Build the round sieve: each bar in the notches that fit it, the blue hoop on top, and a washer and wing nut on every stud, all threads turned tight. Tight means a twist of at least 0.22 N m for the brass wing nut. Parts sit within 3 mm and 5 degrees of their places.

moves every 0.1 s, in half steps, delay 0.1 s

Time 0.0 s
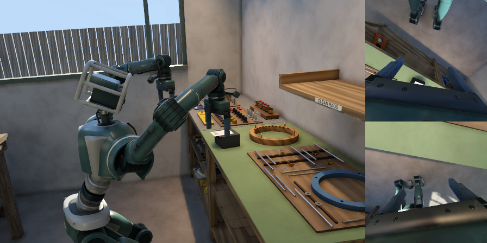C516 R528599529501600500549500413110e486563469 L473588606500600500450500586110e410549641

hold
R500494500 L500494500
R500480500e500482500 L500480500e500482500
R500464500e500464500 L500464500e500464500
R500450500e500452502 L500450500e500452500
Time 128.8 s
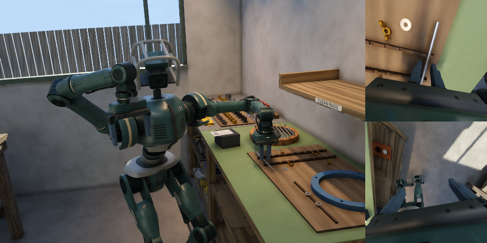C516 R453584478500600499420500440110e388547512 L587653574500600500401500487022e588604649

hold
hold
L498500500500500500478
hold
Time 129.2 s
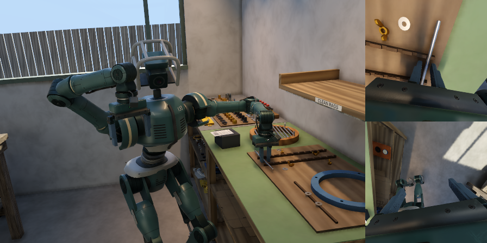C516 R453584478500600499420500440110e388547512 L587655574500600500401500487022e588605649

L500500500
hold
hold
hold
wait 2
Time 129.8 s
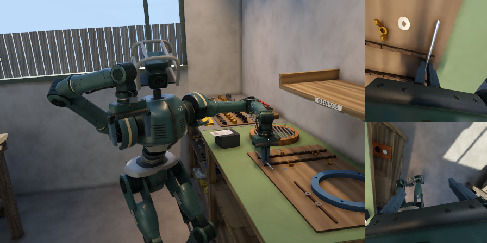C516 R453584478500600499420500440110e388547512 L587655574500600500401499487007e588605649

L500480506
L501462516
L503460548500502500500
L505470580502504500500
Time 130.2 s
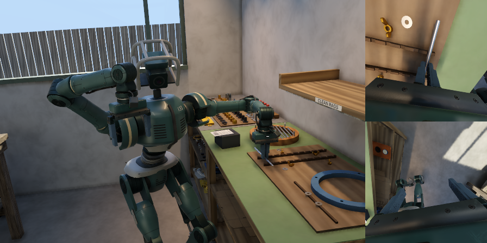C516 R453584478500600499420500440110e388547512 L587651576500600500401500487007e587604650

L508478604502506500500
L511480612502506500500
L515482613502506500500
L521482613502506500500
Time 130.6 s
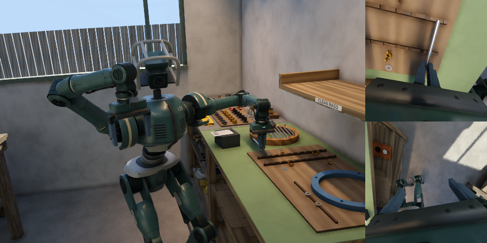C516 R453584478500600499420500440110e388547512 L589646598500600500400500491007e579599668

L525482613502506500500
L531482610504506500500e430490570
L535484608504506500500
L541488608502506500500
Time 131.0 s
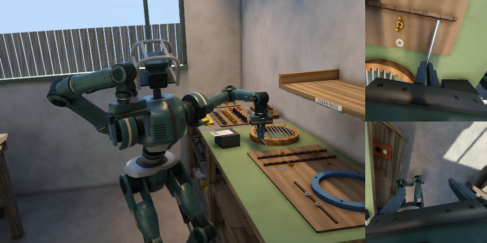C516 R453584478500600499420500440110e388547512 L594642621500600501400500496007e564595686

L545492607502506498500
L549496607504506498500
L552500603504506500500e463498522
L554506599504506500500e477502513
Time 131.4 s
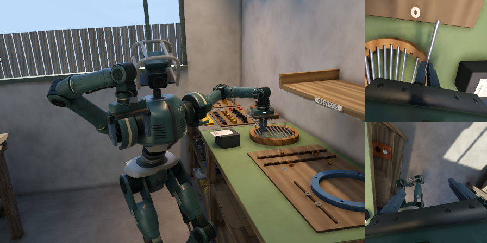C516 R453584478500600499420500440110e388547512 L603641643500600503400500500007e551593694

L554516591502506500500e485502509
L549526577502506500500e496502502
L533532550502504498500
L517530523
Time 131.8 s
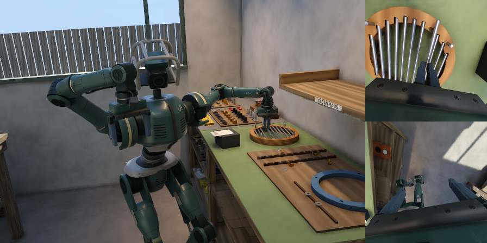C516 R453584478500600499420500441110e388547512 L613645661500600503400499504007e548593696

L506518508
hold
hold
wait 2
L500510500500500502500
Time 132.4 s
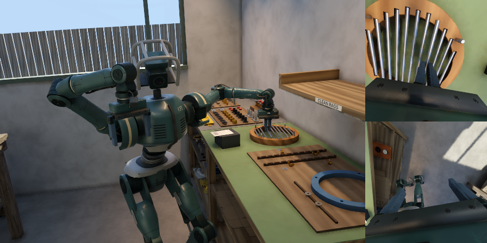C516 R453584478500600499420500440110e388547512 L614648663501600504400500504007e548593696

L500520500
L500522500500502502500
L500516498
L500512496496500500500
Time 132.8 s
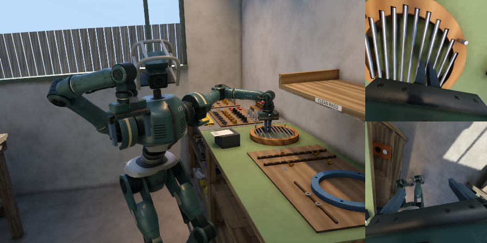C516 R453584478500600499420500440110e388547512 L614652663499600504400499505007e549593696

L500510498492498500500
L500508500
hold
hold
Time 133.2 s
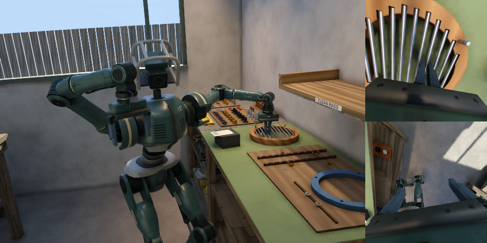C516 R453584478500600499420500440110e388547512 L614653662499600500400499504007e548594696

hold
hold
L500500500500500500500
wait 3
L500500500500500500510
L500500500500500500505
hold
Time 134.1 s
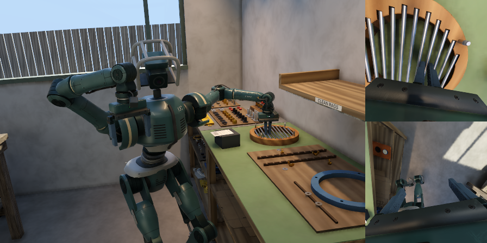C516 R453584478500600499420500440110e388547512 L614653662499600500400499504013e548594696

hold
hold
hold
L500490500
L500478498500500500534
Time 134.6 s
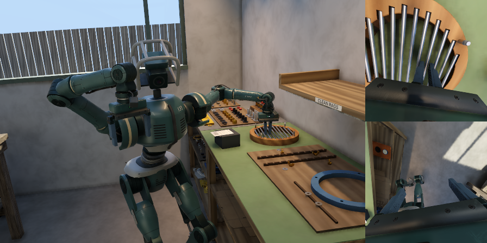C516 R453584478500600499420500440110e388547512 L614653662499600500400499504012e548594696

L500474498
L500476500
L500486500
hold
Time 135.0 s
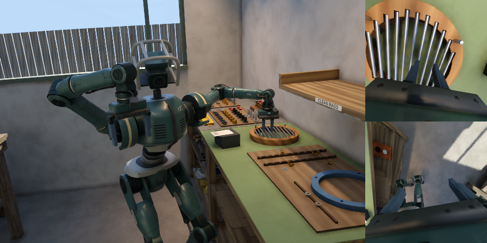C516 R453584478500600499420500440110e388547512 L614648662499600500400499504038e548593696

hold
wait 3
B504498500
B514492500
B529484500
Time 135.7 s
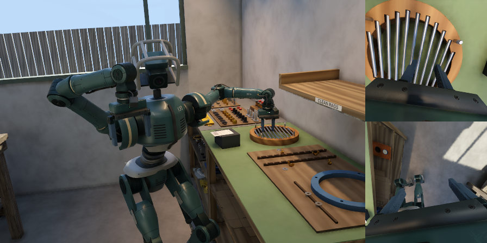C516 R453584477500600499420500440110e388547511 L614648662499600500400499504046e548593696

B540477500
B545474500
B540476501
B529483501
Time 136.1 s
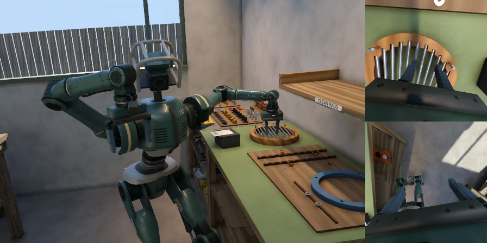C516 R455584461500600499420500441110e390547495 L616648645499600500400499504046e550593679

B513493500
hold
hold
hold
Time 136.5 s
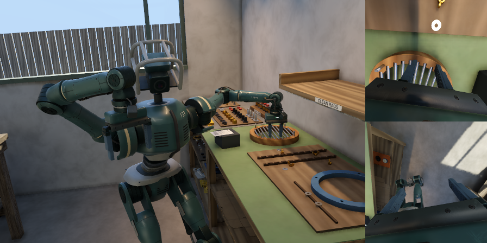C516 R456584452500600499420500440110e391547486 L617648636499600500400499504046e551593670

hold
hold
hold
hold
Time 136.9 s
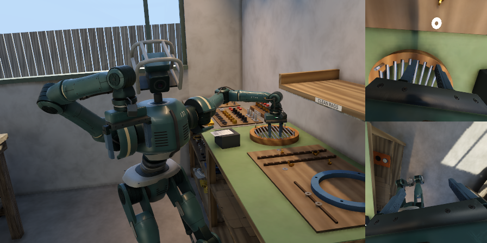C516 R456584452500600499420500440110e391547486 L617648637499600500400499504046e551593671

hold
L505500484500492500500
L510500463500482500500
L516502439500472500500
L521502423500464500500
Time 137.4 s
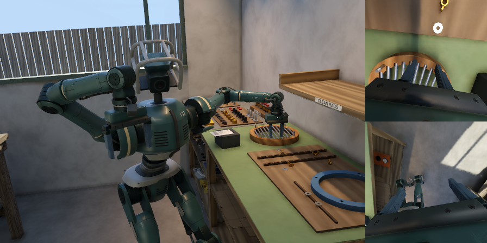C516 R456584452500600499420500440110e391547486 L618648633499600500400499498046e553593670

L526502404500456500500
L530502396500452500500
L531502390500450500500
L531502388500448500500
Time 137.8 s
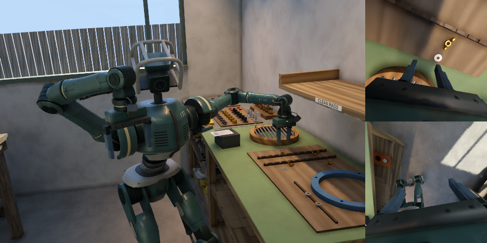C516 R456584452500600499420500440110e391547486 L623648615499600500405500469046e565594662

L531500388498448500500
L531500388498446500500
L531502390500446500500
L531502390500448500500
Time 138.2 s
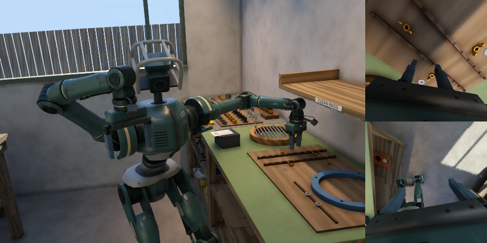C516 R456584452500600499420500440110e391547486 L631648592499600500423499437046e580599646

L531500390500448498500e546514405
L529502390500448498500e540508399
L531502390500448498500
L531502390500448500500
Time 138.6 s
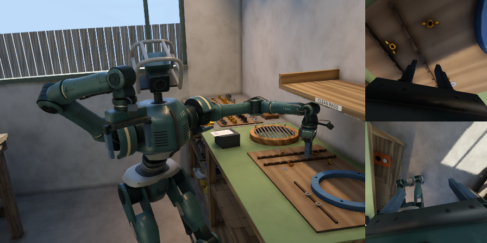C516 R456584452500600499420500440110e391547486 L637649570500600500451500413046e590602626

L531500392500448500500
L530500396500450500500
L524502408500458498500
L521502425500466498500
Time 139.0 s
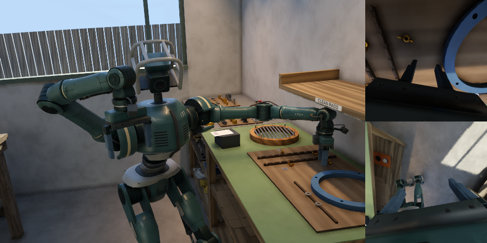C516 R456584452500600499420500440110e391547486 L644649547499600500486500401046e594603601

L517502447500474498500
L512500467500482498500
L507500484
hold
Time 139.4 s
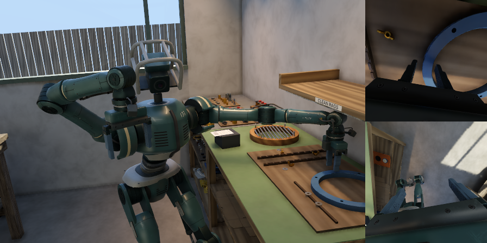C516 R456584452500600499420500440110e391547486 L648649535500600500506500400046e592601584

hold
hold
hold
hold
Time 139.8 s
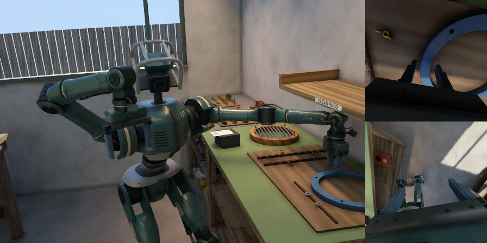C516 R456584452500600499420500440110e391547486 L648649534500600500507500400046e592601583

hold
hold
L500500502
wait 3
L498518500
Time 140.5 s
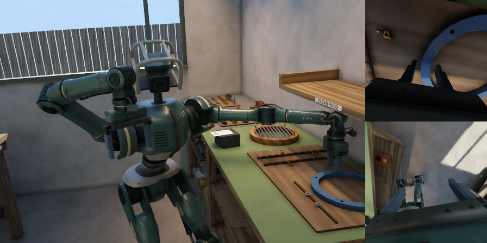C516 R456584452500600499420500440110e391547486 L648649535500600500507500400046e592601583

L496534500498500502500
L496540500
L498532500
L498520500
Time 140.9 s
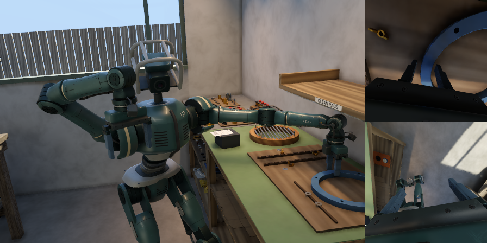C516 R456584452500600499420500440110e391547486 L648654535499600500507500400046e592604584

hold
hold
L500500500500500500460
L502500500500500500460
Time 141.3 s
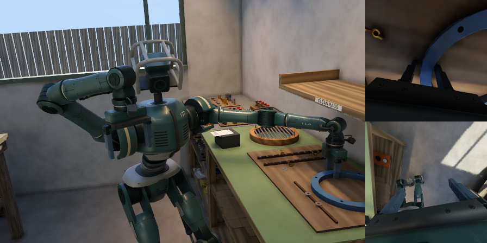C516 R456584452500600499420500440110e391547486 L647657535499600499507500400046e592605585

L502500500500500500460
L500500500500500500465
hold
hold
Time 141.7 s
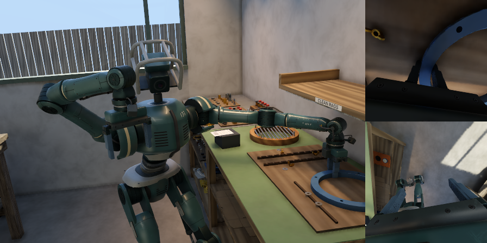C516 R456584452500600499420500440110e391547486 L648657535499600500507500400028e592605584

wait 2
L498480502500498500500
L493462508500496500500
L476458528498486498500
L455470551496474498500
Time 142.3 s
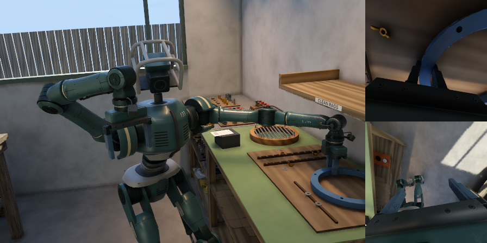C516 R456584452500600499420500440110e391548486 L646653536499600501509501400028e592604585

L438482570496466500500
L432484574496462502500
L429486579496462502500
L429488581496462502500
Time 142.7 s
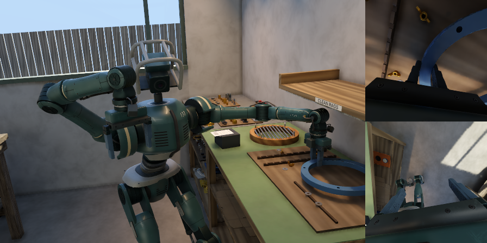C516 R456584452500600499420500440110e391547486 L634649550501600501534501406028e594604609

L429492579496462500500
L429494577498460500500
L429496579498460500500
L431496578498462500500
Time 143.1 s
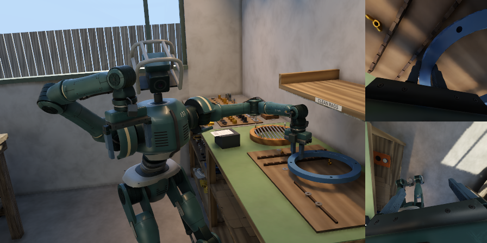C516 R456584452500600499420500440110e391547486 L619648566501600501559500419028e588603631

L431492578496462500500
L433486576498462500500
L436474572498464500500e441478578
L444466564498468500500e442484568
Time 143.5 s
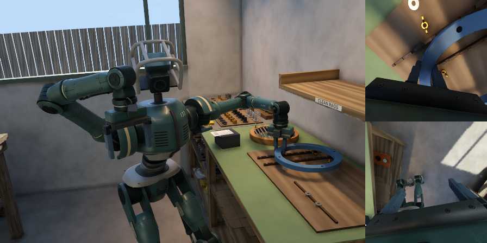C516 R456584452500600499420500440110e391547486 L604647582500600501578500438028e578597649

L463462542498480500500
L481466521498490498500
L494478504498496498500
hold
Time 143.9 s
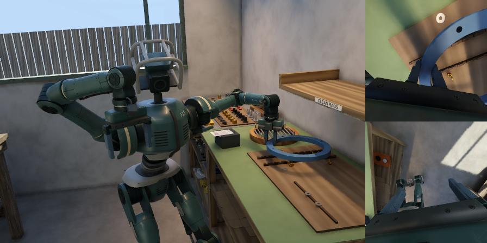C516 R456584452500600499420500440110e391547486 L597640590500600500586500449028e570595658

L502498500
L502498500
L502498500498500496500 B499501500
B493504500
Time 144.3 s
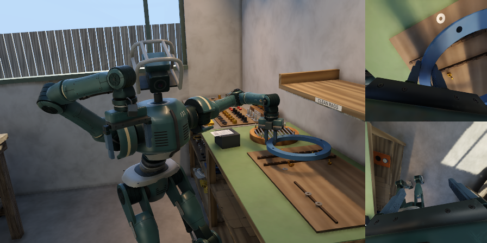C516 R456584452500600499420500440110e391547486 L597640590499600500586500449028e570595658

L500498500498500496500 B481510500
B467518500
B456525500
B449528500
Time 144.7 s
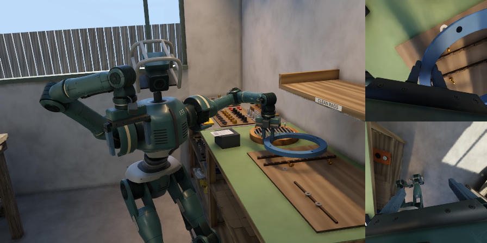C516 R454584462500600499420500440110e390547494 L596640600500600500586500449028e568595666

B446530501
B448529501
B454526500
B464520500
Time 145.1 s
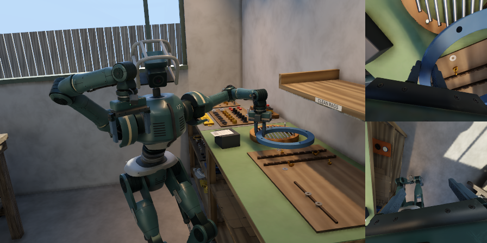C516 R451584488500600499420500440110e387547518 L593640625500600499586499449028e565595691

B476514500
B489506500
hold
hold
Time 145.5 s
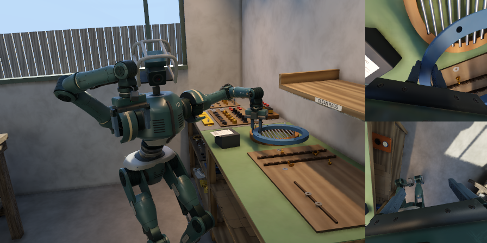C516 R450584498500600499420500440110e385547532 L591640635500600499586499449028e563595704

hold
hold
hold
hold
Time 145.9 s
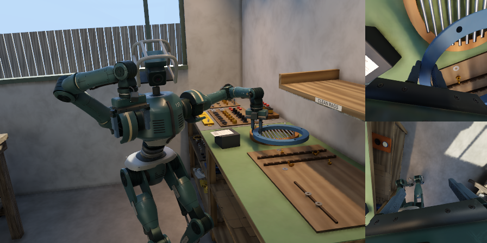C516 R450584497500600499420500440110e385547531 L591640635500600500586500449028e563595703

L503494516498492498500
L506492536498484498500
L512490559498474496500
L515490573498466496500
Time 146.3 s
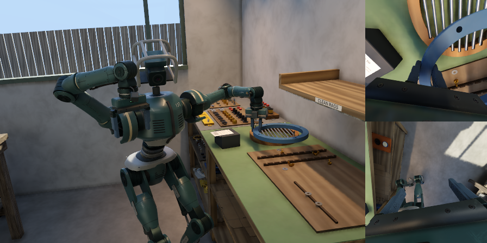C516 R450584497500600499420500440110e385547531 L592639639500600499590500456028e561594705

L515490583500462496500
L515490585500462498500
L515490581500464498500e450500529
L514492571498468496500e455502523
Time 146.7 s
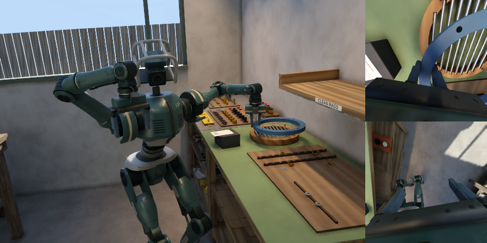C516 R450584497500600499420500440110e385547531 L595638656501600499598499481028e549592713

L511502549500478496500
L506512528500488496500
L503510510
hold
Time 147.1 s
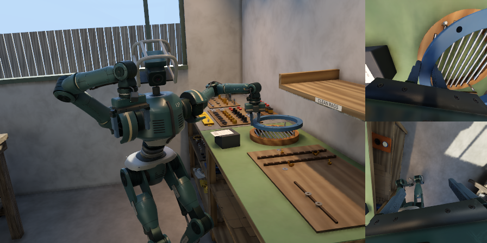C516 R450584497500600499420500440110e385547531 L596639665501600499600499496028e542592717

L500498500
L500498500502500498500
hold
hold
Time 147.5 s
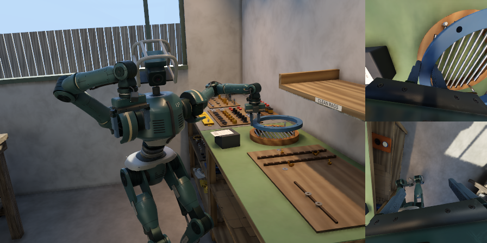C516 R450584497500600499420500440110e385547531 L596640665501600499600499495028e542592717

hold
hold
L502496498
L502496496
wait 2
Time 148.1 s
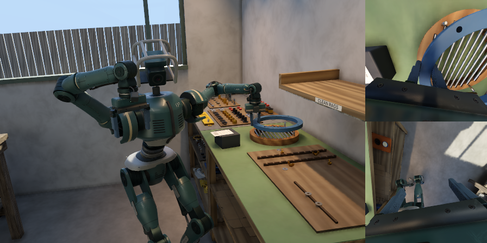C516 R450584497500600499420500440110e385547531 L596639665501600499600499495028e542592717

hold
L492502506
L487508511
L483510513500500498500
L485508511500500500500
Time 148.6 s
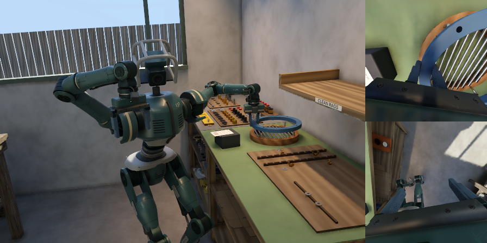C516 R450584497500600499420500440110e385547531 L595641666501600499600499495028e540592718

L490504507
hold
L500502502
L502506500
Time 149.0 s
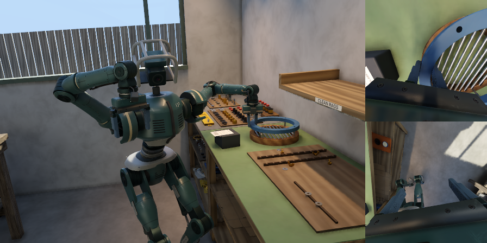C516 R450584497500600499420500440110e385547531 L593642668500600499600500495028e538591719

L500508500
L500508500
L500508500
L502508500
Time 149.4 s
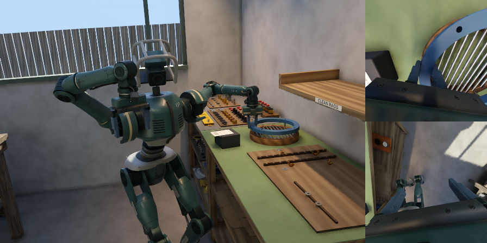C516 R450584497500600499420500440110e385547531 L593644668500600500600500495028e538591719

hold
L500500500
hold
hold
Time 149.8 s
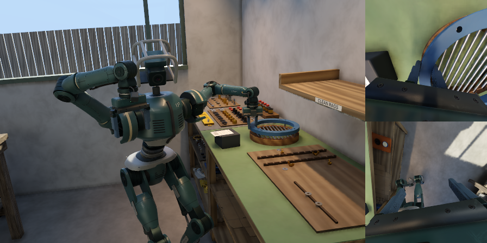C516 R450584497500600499420500440110e385547531 L593645668500600499600500495028e538591719

hold
L500504500
L500510500
L500516500
L502516500
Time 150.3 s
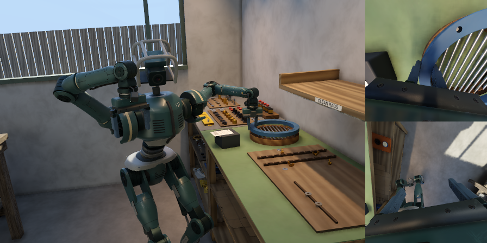C516 R450584497500600499420500440110e385547531 L593647668500600499600500495028e538591719

L500514500
L500512500e502508498
L500508500
hold
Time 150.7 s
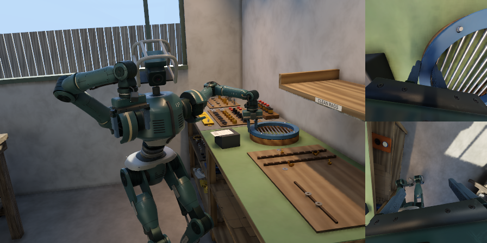C516 R450584497500600499420500440110e385547531 L593650668500600500600500495028e538592719

hold
hold
L500500500500500500510
L500500500500500500509
hold
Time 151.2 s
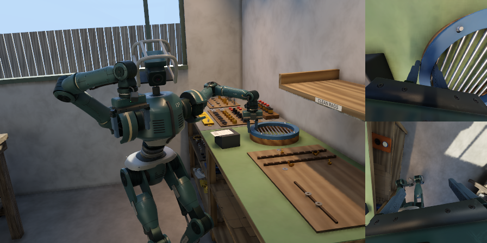C516 R450584497500600499420500440110e385547531 L593651668500600500600500495035e538592719

L500500500
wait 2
L500480498
L500460494500502500500
L503456476500510500500
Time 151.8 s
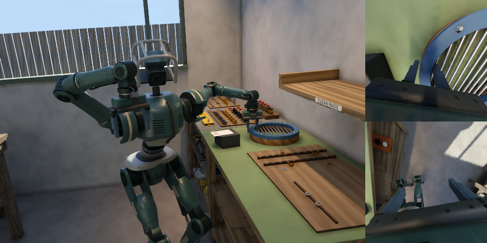C516 R450584497500600499420500440110e385547531 L593649668500600500600500495037e538592719

L505466454500518500500
L507478425500530500500
L508488403500538500500e578516459
L509498389500544500500
